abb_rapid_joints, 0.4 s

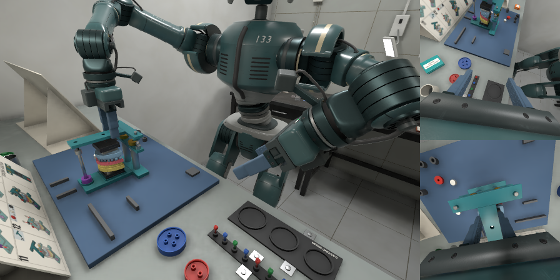R joints 119 31 -126 92 -65 70 57, 499 -172 1004, 1 0 -100, 13 99 0, 35. L joints 70 66 -63 101 121 -75 120, 449 216 1042, 0 -70 -71, -100 0 0, 76. Torso joints 407. Base. Camera 759 342 1249, -72 -52 -46, -60 80 3
T_ROB_R: MoveAbsJ [118.6,31.1,-126.0,92.1,-65.3,70.3,56.7], vmax, fine, tool0;
T_ROB_R: g_MoveTo 35.5;
T_ROB_L: MoveAbsJ [70.0,65.8,-63.3,100.6,121.5,-75.3,120.3], vmax, fine, tool0;
T_ROB_L: g_MoveTo 76.2;
Set_torso [407.3];
Set_base [0.0,0.0,0.0];

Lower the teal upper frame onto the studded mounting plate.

T_ROB_R: MoveAbsJ [117.3,31.0,-126.6,92.4,-66.4,68.8,57.2], vmax, fine, tool0;
T_ROB_R: g_MoveTo 0.0;
Set_base [-0.1,-0.2,0.0];
